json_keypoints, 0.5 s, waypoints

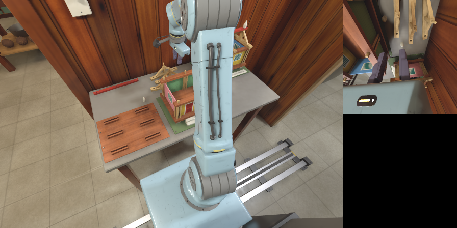R 583 -134 178, 7 1 -100, 99 11 7, 30. Base. Camera 6 154 611, 53 -24 -81, -42 -91 0
{"arm": {"points": [574.0, -135.8, 297.8, 557.8, -137.0, 176.3, 607.4, -131.5, 179.9]}, "base": [0.0, 0.0, 0.000]}

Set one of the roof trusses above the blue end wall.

{"arm": {"points": [673.7, -118.7, 239.2, 663.0, -121.0, 117.1, 712.1, -113.6, 122.9]}, "base": [0.0, 0.2, 0.000]}
